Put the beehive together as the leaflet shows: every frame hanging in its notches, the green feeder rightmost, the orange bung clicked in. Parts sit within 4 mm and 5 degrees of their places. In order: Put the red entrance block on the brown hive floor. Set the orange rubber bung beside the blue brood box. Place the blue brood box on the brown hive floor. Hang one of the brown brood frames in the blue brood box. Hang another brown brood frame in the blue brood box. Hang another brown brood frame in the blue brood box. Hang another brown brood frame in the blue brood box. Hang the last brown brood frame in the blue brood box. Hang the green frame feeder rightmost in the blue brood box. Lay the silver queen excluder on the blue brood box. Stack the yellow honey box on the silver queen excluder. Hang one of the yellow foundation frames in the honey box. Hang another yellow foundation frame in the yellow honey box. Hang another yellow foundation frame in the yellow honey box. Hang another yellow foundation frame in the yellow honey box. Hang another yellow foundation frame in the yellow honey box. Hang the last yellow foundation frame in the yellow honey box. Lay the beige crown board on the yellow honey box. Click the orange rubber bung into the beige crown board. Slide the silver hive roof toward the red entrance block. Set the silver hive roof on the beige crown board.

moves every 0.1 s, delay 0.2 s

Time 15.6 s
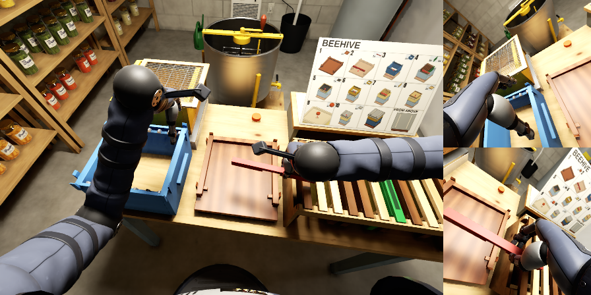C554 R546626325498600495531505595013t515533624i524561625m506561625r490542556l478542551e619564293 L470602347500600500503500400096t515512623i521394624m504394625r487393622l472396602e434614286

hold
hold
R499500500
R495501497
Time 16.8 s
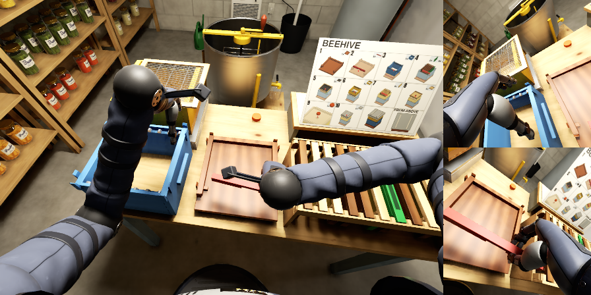C554 R529637315499600496531505595013t514533624i524561625m506561625r490542556l478542551e603576303 L470602348500600500503500400096t515512623i521394624m504394625r487393622l472396602e434614287

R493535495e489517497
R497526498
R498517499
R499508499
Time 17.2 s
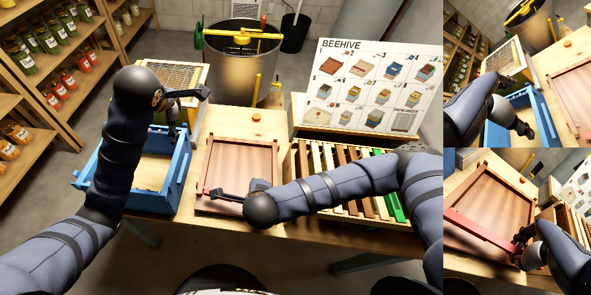C554 R524654312499600495531505595013t514533624i524561625m506561625r490542556l478542551e595587304 L470602348500600500503500400096t515512623i521394624m504394625r487393622l472396602e434614287

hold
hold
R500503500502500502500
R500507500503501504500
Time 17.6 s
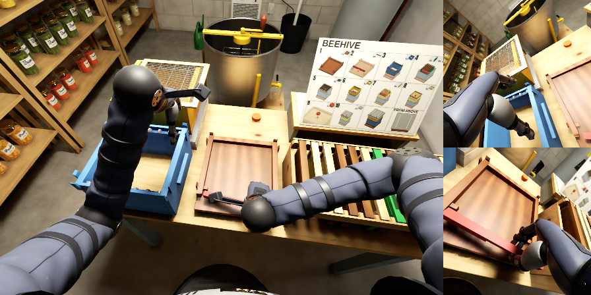C554 R524657312499600495531505595013t514533624i524561625m506561625r490542556l478542551e594589303 L470602348500600500503500400096t515512623i521394624m504394625r487393622l472396602e434614287

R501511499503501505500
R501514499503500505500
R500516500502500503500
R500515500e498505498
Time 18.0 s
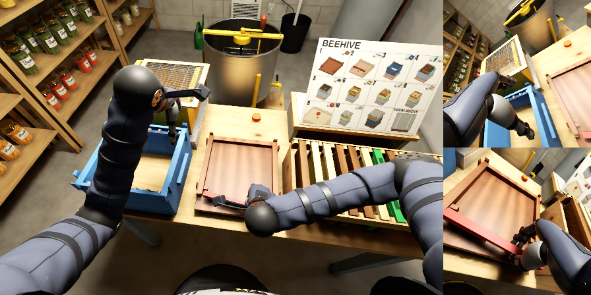C554 R524660312493600499531503595013t514533624i524561625m506561625r490542556l478542551e596590301 L470602348500600500503500400096t515512623i521394624m504394625r487393622l472396602e434614287

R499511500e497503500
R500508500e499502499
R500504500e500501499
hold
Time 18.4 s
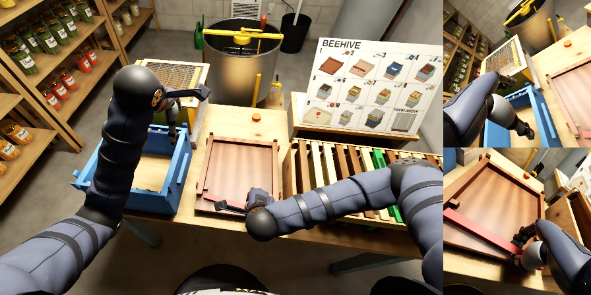C554 R523666312491600500531502595013t514533624i524561625m506561625r490542556l478542551e596592299 L470602348500600500503500400096t515512623i521394624m504394625r487393622l472396602e434614287

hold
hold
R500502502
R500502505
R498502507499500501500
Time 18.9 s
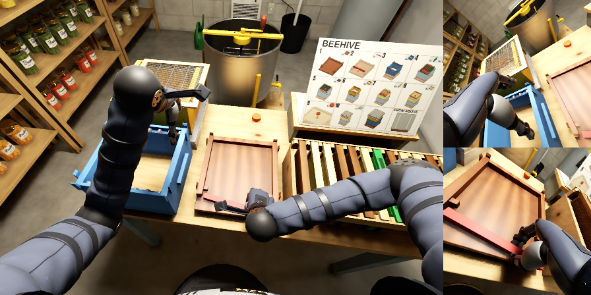C554 R523667312491600501531502595013t514533624i524561625m506561625r490542556l478542551e595593299 L470602348500600500503500400096t515512623i521394624m504394625r487393622l472396602e434614287

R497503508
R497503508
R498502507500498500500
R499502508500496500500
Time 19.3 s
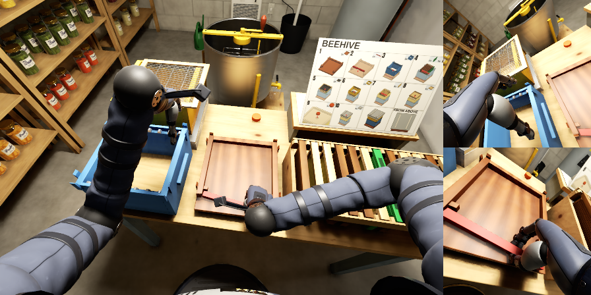C554 R522667315490600500531503595013t514532624i524560625m506560625r490542556l478542551e595592300 L470602348500600500503500400096t515512623i521394624m504394625r487393622l472396602e434614287

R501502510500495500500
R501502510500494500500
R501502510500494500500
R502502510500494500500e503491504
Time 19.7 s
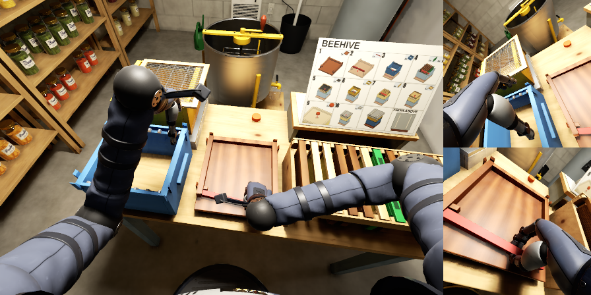C554 R522667318490600499526503597013t513532624i523560625m506560625r490542556l478542551e596591301 L470602348500600500503500400096t515512623i521394624m504394625r487393622l472396602e434614287

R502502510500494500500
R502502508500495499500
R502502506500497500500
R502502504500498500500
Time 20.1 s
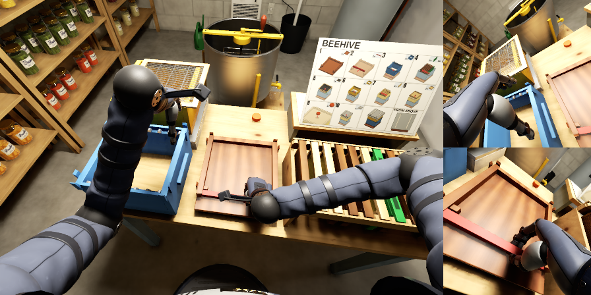C554 R523667321491600498517503598013t513532624i523560625m506560625r490542556l478542551e598587302 L470602348500600500503500400096t515512623i521394624m504394625r487393622l472396602e434614287

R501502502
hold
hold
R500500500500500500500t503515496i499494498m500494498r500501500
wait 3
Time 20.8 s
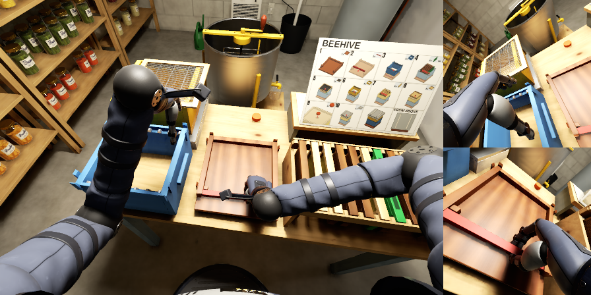C554 R523667322491600498514503599013t514532625i524560625m506560625r490542556l478542551e599586302 L470602348500600500503500400096t515512623i521394624m504394625r487393622l472396602e434614287

R500500500
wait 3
R500502500t501510497i499496498m500495498
R501503501t500503499i500499499m500499499
Rt500499500i500501500m500501500
R500501500t500498500i500503500m500503500
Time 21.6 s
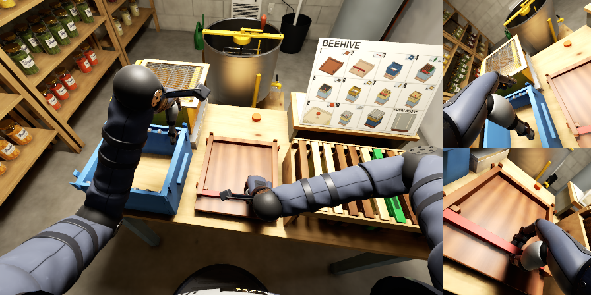C554 R524667322491600498514503599013t514532625i523560625m506561625r490543556l478542551e599586302 L470602348500600500503500400096t515512623i521394624m504394625r487393622l472396602e434614287

R500496500t500497500i500504501m500504501
R500489500t500496500i500505500m500505500
R500482500t501494500i500506500m500506500r500498503l500499501
R499477500t501496500r500498506l501498505
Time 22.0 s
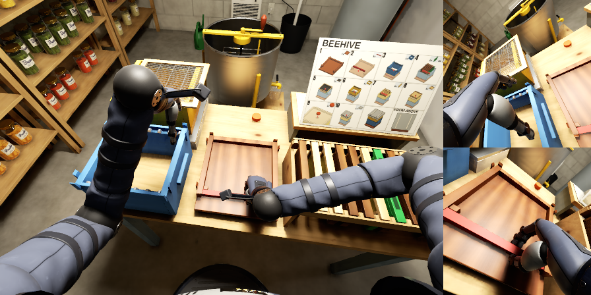C554 R524666322491600498514503599019t514529625i523563625m506563625r490543556l478542551e599586301 L470602348500600500503500400096t515512623i521394624m504394625r487393622l472396602e434614287

R500480500r500499505l500498504e502489504
R500486500r500500503l501499506
R500493500r500500502
Rr500500502l501499504
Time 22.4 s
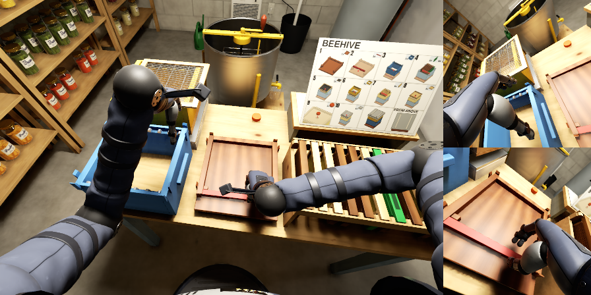C554 R524658322491600498514503599030t515524625i523569625m506569625r490541561l478540555e601582303 L470602348500600500503500400096t515512623i521394624m504394625r487393622l472396602e434614287

Rr500500502l500500502
Rr500500502
Rr500500502 B501500501
R500499500 B505500510
Rr500500501 B514500527
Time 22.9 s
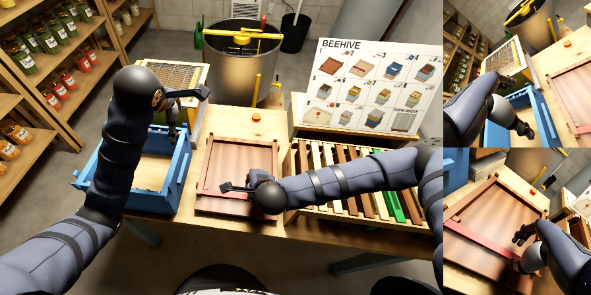C554 R524656322491600498514503599030t515524625i524569625m506569625r490541564l478539559e601581303 L470602348500600500503500400096t515512623i521394624m504394625r487393622l472396602e434614287

R499500502 L498501501e495499501 B523501546
Le494498501 B528502559
R497501503 B530502562
B529502557
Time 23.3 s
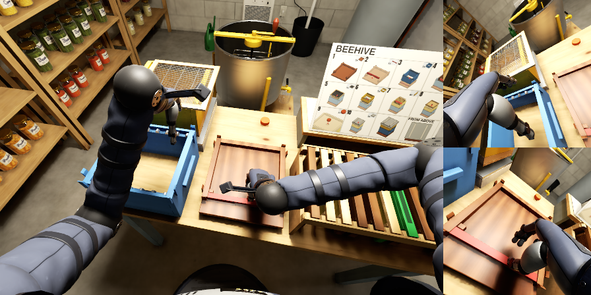C554 R523656323490600498514503599030t515524625i523569625m506569625r490541565l478539559e600581304 L469601348500600500503500400096t515512623i521394624m504394625r487393622l472396602e432614288

B524501547
B516501531
B507500513
R502499498 L502498498
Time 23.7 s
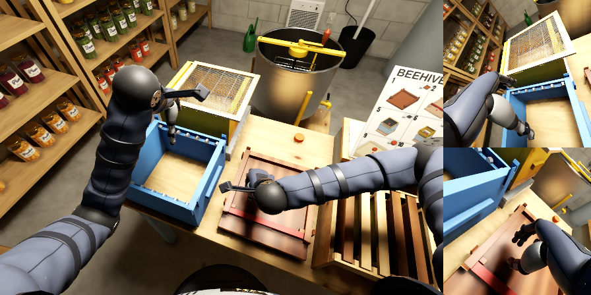C554 R524656322491600498514504599030t515524625i523569625m506569625r490541565l478539559e601581302 L470602347500600500503500400096t515512623i521394624m504394625r487393622l472396602e433614286

hold
L501499499
hold
hold
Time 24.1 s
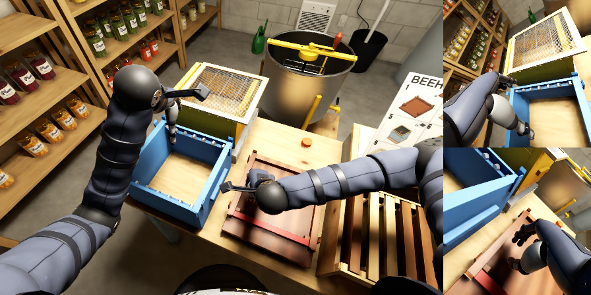C554 R524656323491600498514503599030t515524625i523569625m506569625r490541565l478539559e601581303 L470602348500600500503500400096t515512623i521394624m504394625r487393622l472396602e433614287

hold
R500500499
hold
hold
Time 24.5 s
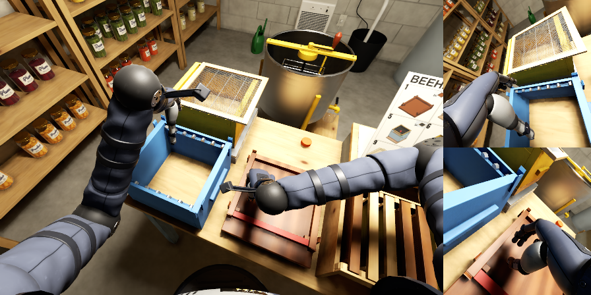C554 R524656322491600498514503599030t515524625i523569625m506569625r490541565l478539559e601581303 L470602348500600500503500400096t515512623i521394624m504394625r487393622l472396602e433614287

R504500505
R510500510t500497500i500504501m500504500
R519500518500501500500t500488500i500513501m500512500
R526500525t500488500i500513500m500513500
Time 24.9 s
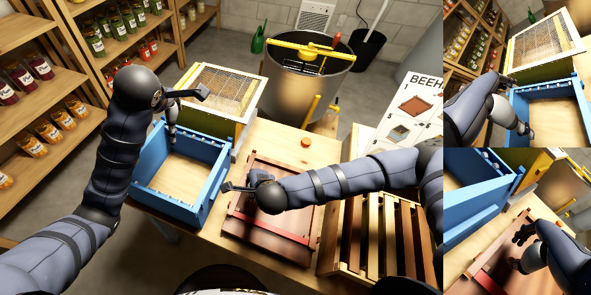C554 R524656323491600498514503599030t515524625i523569625m506569625r490541565l478539559e602580302 L470602348500600500503500400096t515512623i521394624m504394625r487393622l472396602e433614287

R533501532500502499500m500509500e519483492
R537502536500503498500e517482493
R539502538500504498500e515486492
R540502539501505499500e512488493
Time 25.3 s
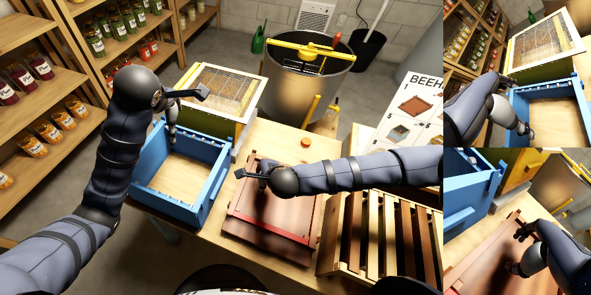C554 R535657334491600498516503599054t515513625i524581625m506582625r490541565l478539559e609575299 L470602348500600500503500400096t515512623i521394624m504394625r487393622l472396602e432614287

R540502539501505499500
R540502539500505498500
R539502539500505498500
R539501539501505498500
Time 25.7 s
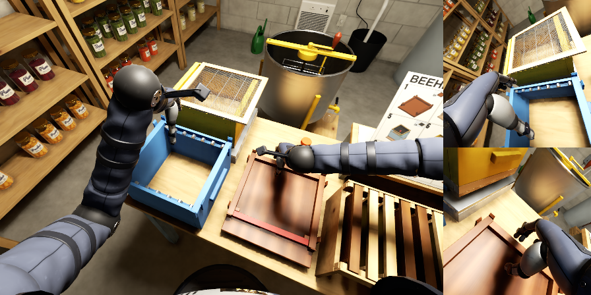C554 R553658351493600499523503597056t515512625i524582625m507582625r490541565l478539559e614569297 L470602348500600500503500400096t515512623i521394624m504394625r487393622l472396602e433614287

R539502538501505498500e497495505
R539503538500505498500
R538507537500505498500
R536511535501505498500
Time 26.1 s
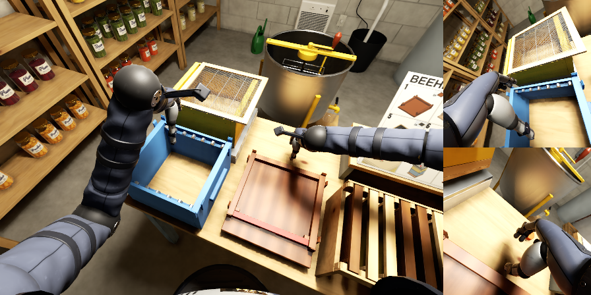C554 R570659368496600499530502595056t515512625i524582625m507582625r490541565l478539559e614567297 L470602348500600500503500400096t515512623i521394624m504394625r487393622l472396602e433614287

R531514530501504498500
R525514525501503498500
R517513517501503498500
R511510510
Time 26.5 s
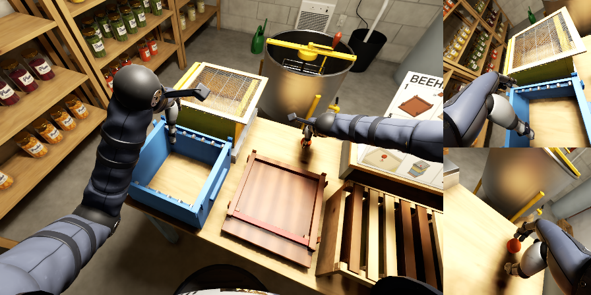C554 R586663383498600499537501593056t515512625i524582625m507582625r490541565l478539559e609569301 L470602348500600500503500400096t515512623i521394624m504394625r487393622l472396602e433614287

R505505505
hold
R499500500500500500500
hold
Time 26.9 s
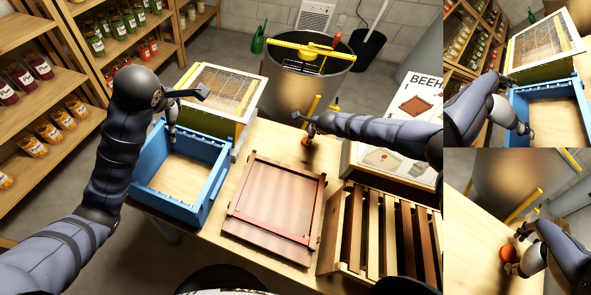C554 R591667388500600500539500592056t515512625i524582625m507582625r490541565l478539559e605573303 L470602348500600500503500400096t515512623i521394624m504394625r487393622l472396602e433614287

hold
R500502500e498498502
R501505499
R501509500
R501512499t500505500i500496500m500496500
